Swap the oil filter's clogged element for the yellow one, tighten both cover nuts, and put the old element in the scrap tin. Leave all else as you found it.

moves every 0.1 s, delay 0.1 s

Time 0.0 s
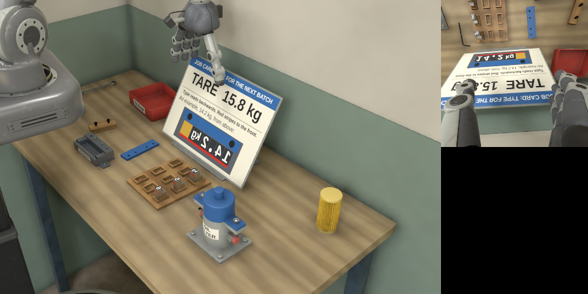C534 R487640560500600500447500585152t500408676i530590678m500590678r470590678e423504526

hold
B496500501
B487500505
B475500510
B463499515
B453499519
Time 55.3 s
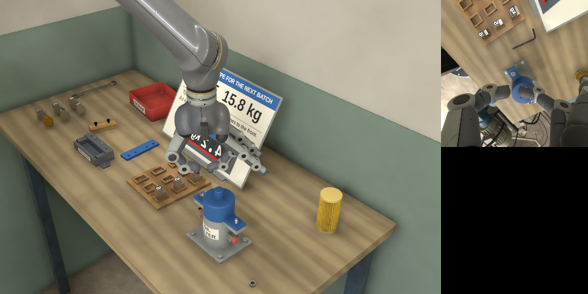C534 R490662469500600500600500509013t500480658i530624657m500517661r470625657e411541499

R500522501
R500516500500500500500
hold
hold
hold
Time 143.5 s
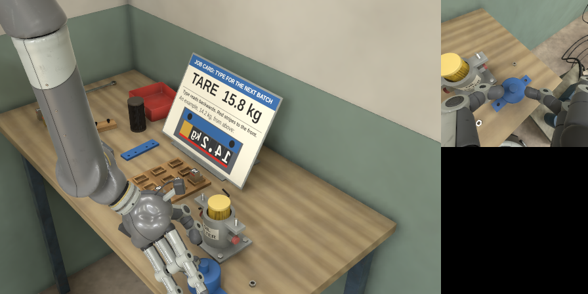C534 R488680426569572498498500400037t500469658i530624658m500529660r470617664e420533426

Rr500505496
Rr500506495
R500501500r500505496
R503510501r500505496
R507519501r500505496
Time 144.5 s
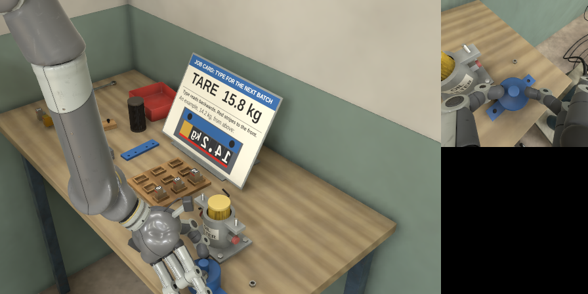C534 R491690427569572498498500400037t500469658i530624658m500529660r470623659e425543425

Rt500504500m500496500r500502498
R500500500t500505500m500495500
Rm500495500
Rt500503500m500495500
Rt500503500m500495500
Rt500503500m500495500
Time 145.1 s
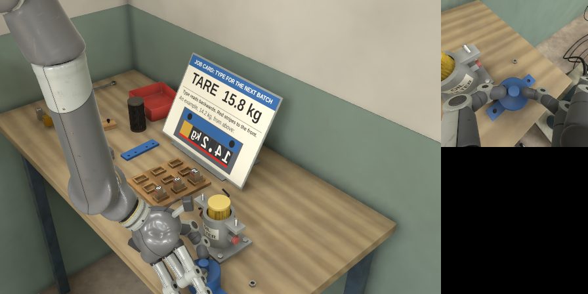C534 R491690427569572498498500400027t500473658i530624658m500523660r470622659e426543425

Rt500503500m500495500
Rt500504500m500495500
Rt500504500m500499500
Rt500502499i500500499m500496498r500502498
Rt500506496i500497503m500488493r500499501
Rt500511493i500494505m500480488r500495504
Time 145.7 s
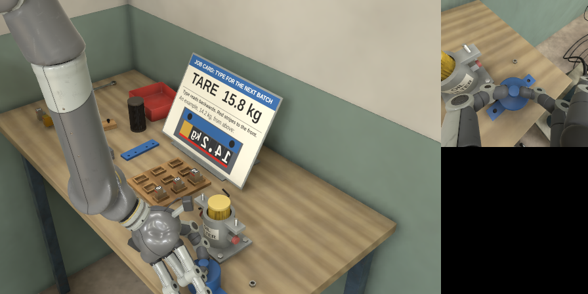C534 R491690427569572498498500400018t500477658i530623658m500518660r470622659e425543425

Rt500512493i500492506m500480488r500492506
Rt500513494i500492506m500479489r500491507
Ri500492506r500492506
Ri500492505r500492505
Ri500492505m500479488r500495503
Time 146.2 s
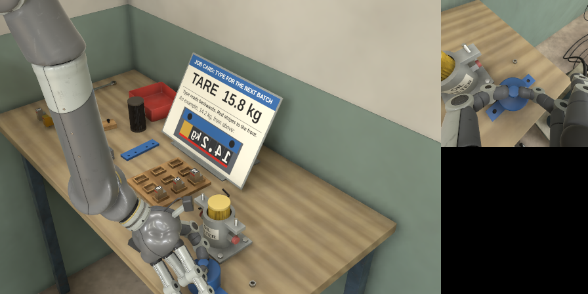C534 R491690427569572498498500400015t500478657i530612667m500516659r470612667e426543425

R500498500t500513493i500494504r500496503
R500488500i500493504r500494503
R500475501i500495502r500496502
R501463505
R501456510i500497501r500497501
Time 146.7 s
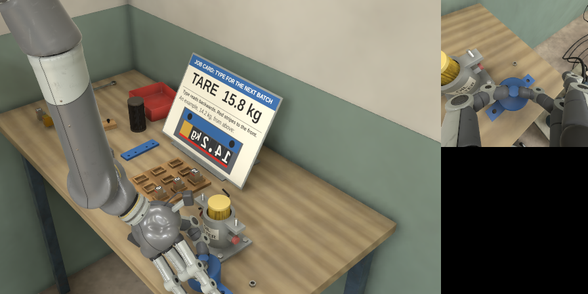C534 R491686427569572498497500400015t500478657i530602673m500516660r470603673e423538426

R504454518i500495502r500496502
R506456525i500495502r500495502
R507458529500501500500r500496502
R508460532
R508467536500501500500r500497501
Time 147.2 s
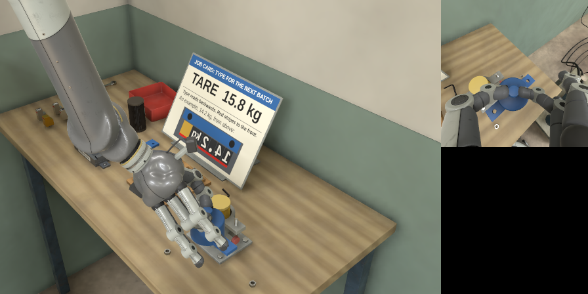C534 R494660437569572498497500400015t500478657i530595676m500516660r470597675e410519437

R509476538
R508488535
R507498528500501500500
R504508518
R503515510e512512514
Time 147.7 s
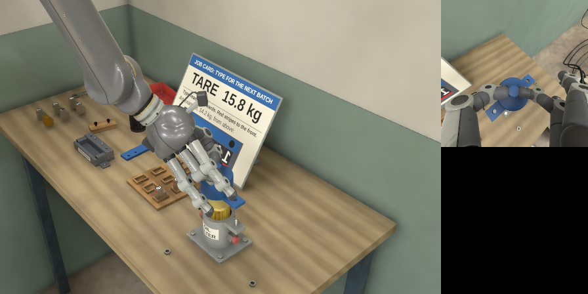C534 R498650455569572497496500400015t500478657i530595676m500516660r470594676e405513453

R501519504e514514508
R500520501e514514502
R499519500e514514499
R499516500e512512499
R500509500e507507499
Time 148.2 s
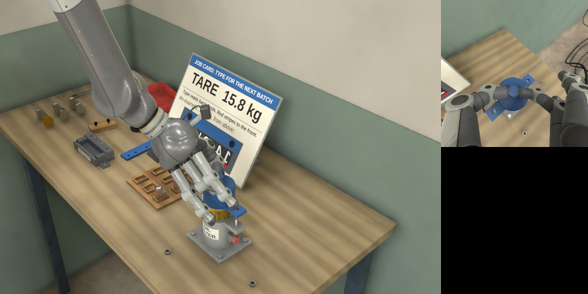C534 R499661459569572497495500400015t500478657i530595676m500516660r470594676e412520457

Re504505499
hold
hold
R499510497503501501500
R500513496506502501500
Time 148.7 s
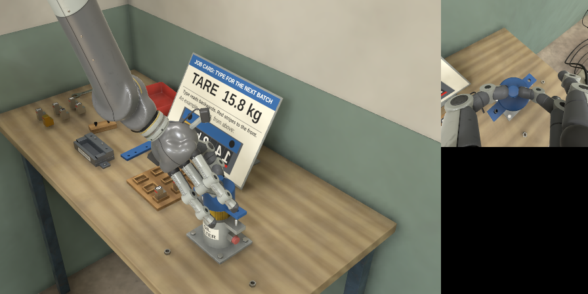C534 R499661459570572496495499400015t500477657i530595676m500516659r470594676e413521458

R500512495
R500511496
hold
hold
R499496501
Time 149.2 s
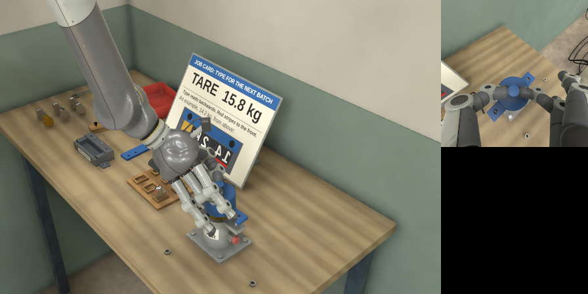C534 R499665458569572498493504400015t500478657i530595676m500516660r470594676e415523454

R500492500
R500490500
R500490500501500500500
R500490500
R500491500
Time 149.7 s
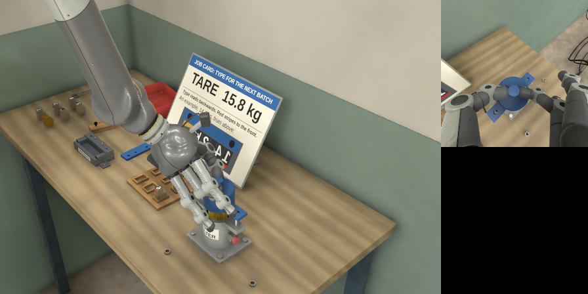C534 R499662458569572499493505400015t500478657i530595676m500516660r470594676e413521453

hold
R500497500
hold
R500499499
hold
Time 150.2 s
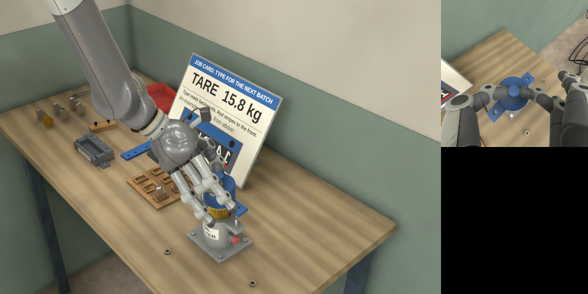C534 R499659458569572499493505400015t500478657i530595676m500516660r470594676e412519453

hold
R499504501498501501500
R499509502497503501500
R500510503497504501500
R500509502497503501500
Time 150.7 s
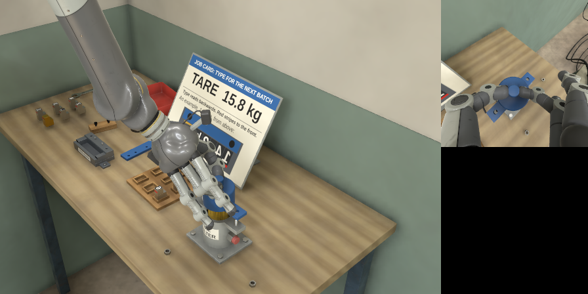C534 R499662459568573495490502400015t500478657i530595676m500516660r470594676e413521456

R499505500
R499501500499501500500
R499499499
hold
hold
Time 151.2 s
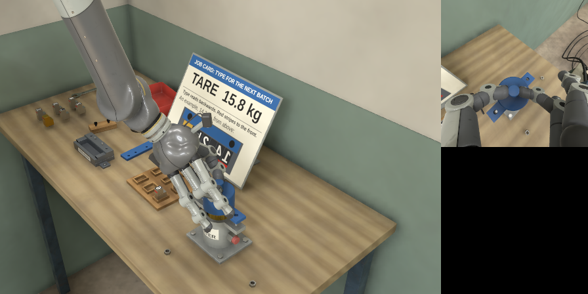C534 R499664459568573492488500401015t500478657i530595676m500516660r470594676e414523462

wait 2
R500500501499500500500
R500501500
R500502500t500512494m500478486
R500503500
R499505500
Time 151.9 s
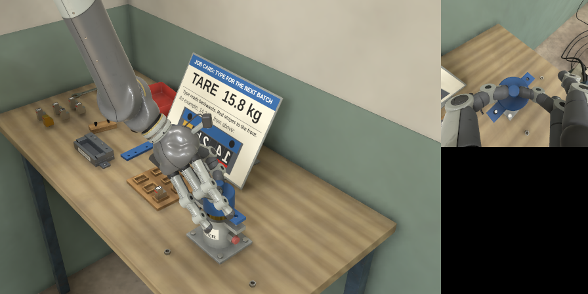C534 R499665459567573491488499401015t500478657i530595676m500516660r470594676e414523462

R499506500
R500507500
R500507500
R500505500
hold
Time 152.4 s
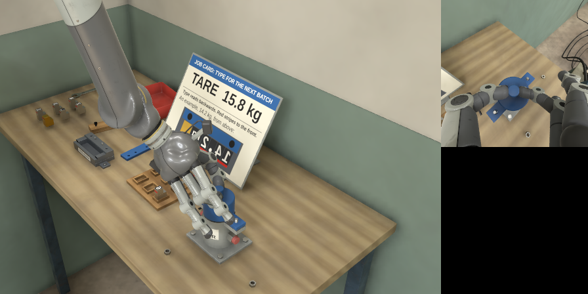C534 R499669459567573491488499401015t500478657i530595676m500516660r470594676e417526462

R499500500
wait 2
R499501500t500506498m500488494
Rt500500499m500499500
Rt500498500m500501500
Rt500497500m500502500
Rt500497500m500503499
Rt500492502i500508496m500510499r500509496
Rt500492501i500519490m500511500r500517491
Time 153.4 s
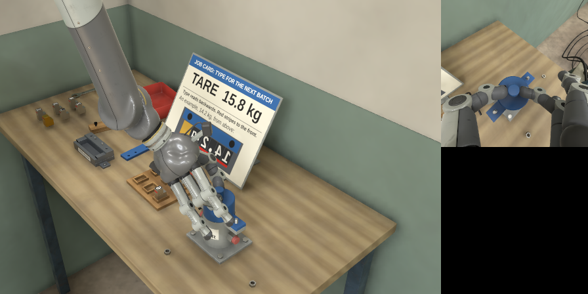C534 R499670459567573491488499401021t500475657i530595676m500519660r470594676e417527462

Rt500496500i500520488m500507500r500517490
Rt500498501i500518488r500516489
Rt500501500i500512491r500514490
Rt500501500i500508494r500510492
Rr500506495
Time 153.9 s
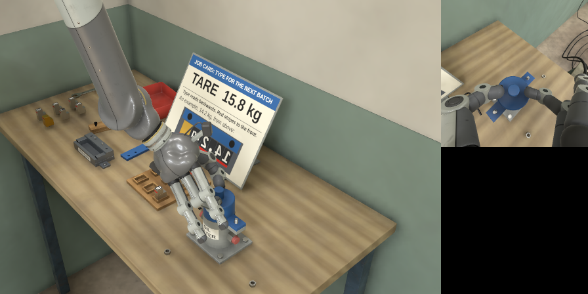C534 R499670459567573491488499401036t500469658i530620661m500528660r470618662e417527462

Ri500502498
hold
Rr500505496
Ri500503497
Rr500503497
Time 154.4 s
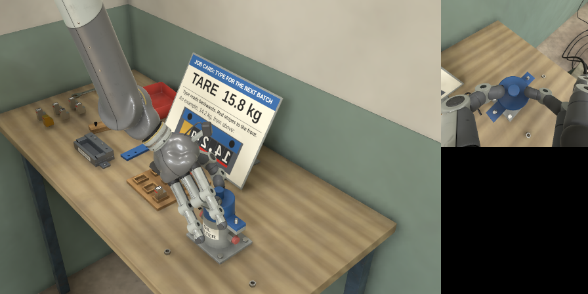C534 R499670459568573491488499401035t500470658i530622659m500528660r470623659e417527462

R498493500
R493482501
R490472500499498501500
R490469498496494503500
R495472494491488506500t500508500i500503497m500492500
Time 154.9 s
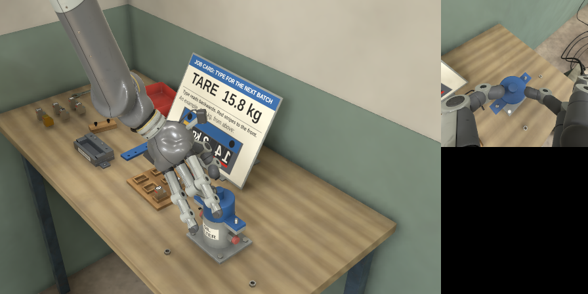C534 R496661459567574492491497400035t500470658i530622659m500528660r470625657e412521462

R502480488485481509500t500501500i500502498m500498500
R509487485482475512500t500505498i500500499m500491496r500496504
R512493483481472514500t500503500i500503497m500495500r500501500
R512497482481471514500
R513501482482470513500t500503501m500497502r500501499
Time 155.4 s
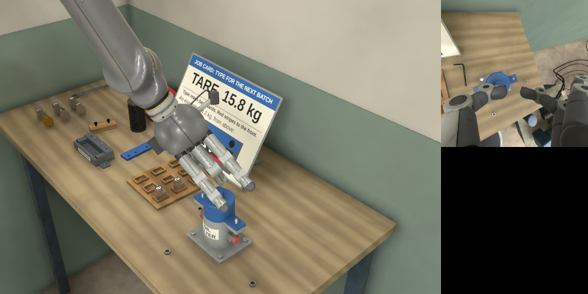C534 R498653452554584494537470412022t500475657i530619662m500520659r470624658e404513461

R513506482484468513500t500503500
R513512482486468513500t500504500m500498500
R514517481488467513500t500501499m500498499
R514522483489466513500t500505497i500501499m500490495r500499501
R513528482490466512500t500502500i500504496m500499500r500502498
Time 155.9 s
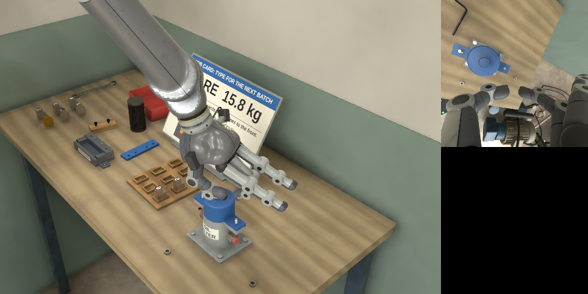C534 R505659441534594496587467462015t500479658i530621661m500517659r470623659e413520446

R513534483492466512500t500503499i500503497m500497499r500501499
R513539483494465512500t500500501i500503497m500505502r500502498
R513543482495465511500t500500501m500504502r500503497
R513544483496465511500i500503497
R512541485498467510500i500503497m500501501
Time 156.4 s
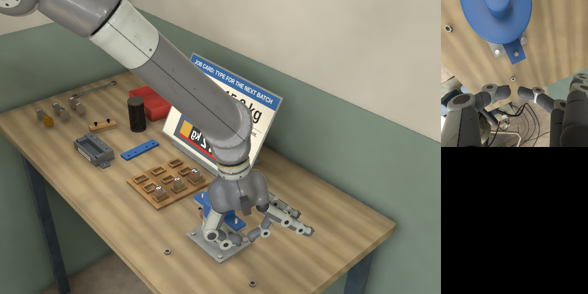C534 R512680431512599499595489530012t500481658i530618663m500516660r470622659e427544429

R510534487499473508500i500503497
R507525490500480505500
R504515494500487503500i500505496
R502506498i500506495
hold
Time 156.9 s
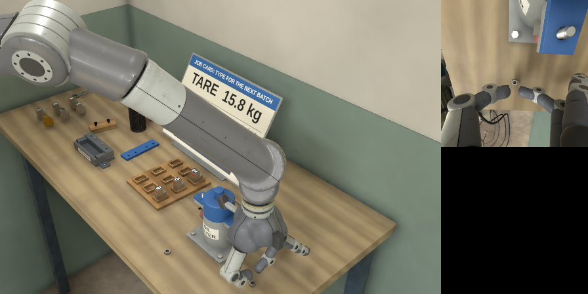C534 R516695426500600500576500565013t500481658i530616665m500517660r470622659e435569424

R500499500500500499500i500505496
Ri500505496
Ri500505496
R500504500i500503497
R501511500
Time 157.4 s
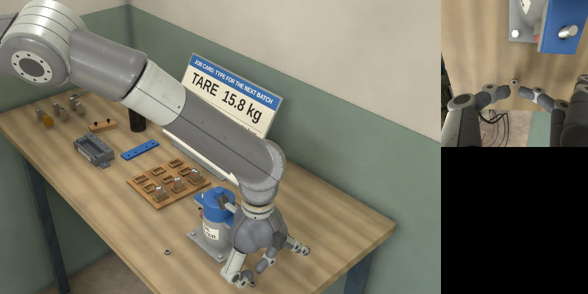C534 R516695426500600500576500565013t500481658i530623659m500517660r470622659e435569424

R501515500
R500515500i500501499
R500510500
R499505500
hold
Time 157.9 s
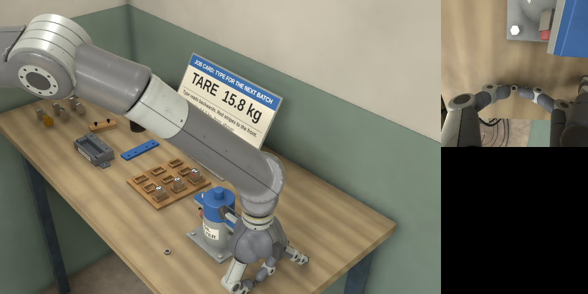C534 R516702426500600500576500565013t500481658i530624657m500517660r470622659e436575424

hold
hold
Rt500505500m500495500r500503498
hold
Rt500505500m500495500
Rt500499500m500499500
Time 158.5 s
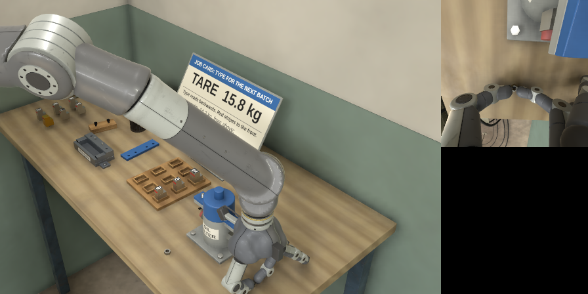C534 R516702426500600500576500565006t500484658i530624657m500514660r470624658e436575424

R500500500t500501499i500498501m500496498r500499501
Rt500502498i500494505m500495497r500494505
R500498500t500503498i500493505m500495497r500493506
R500494500t500504498i500494505m500494497r500492506
R500491500i500494505r500492506
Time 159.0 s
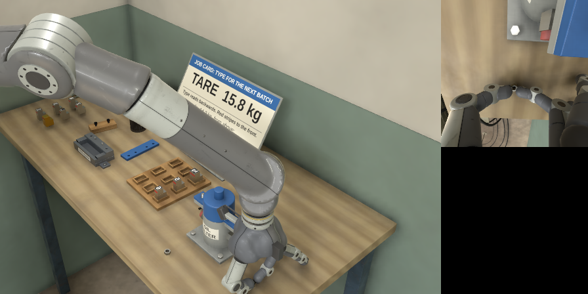C534 R516702426500600500576500565006t500484658i530619661m500513660r470620661e436575424

R499490500t500505497i500494505m500493496r500492506
R499486500i500492505m500492496r500492505
R500480500t500506497i500492505m500491496r500492505
R499475504500497500500t500506496i500492505m500490495r500492505
R496472512500492500500t500507496i500492505r500492505
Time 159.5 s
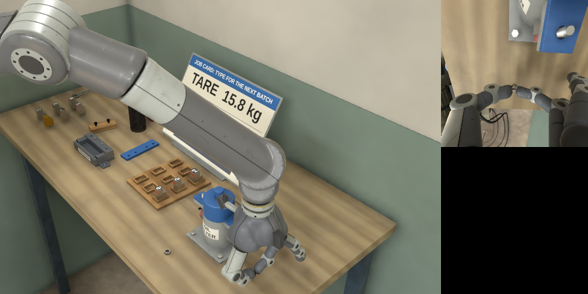C534 R516693426500600500575500566005t500484658i530608669m500512660r470606670e435569424

R493469520500486501500i500492505r500492504
R490467528500481501500i500492504
R488467531500478500500r500496502
R488469530500478500500i500496502r500497501e490473504
R490474526500481501500
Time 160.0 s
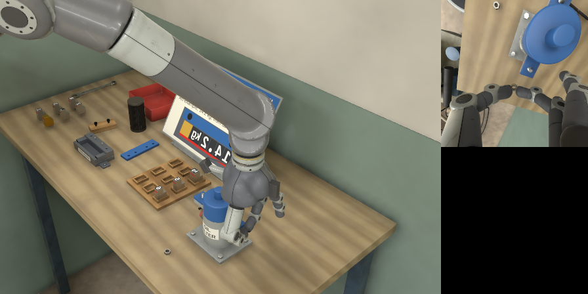C534 R511675439501600500549499587005t500484658i530597675m500512660r470597675e430552427

R492481521500485501500
R494491516500489501500
R497503510500493501500
R498513506
R500517502500499500500
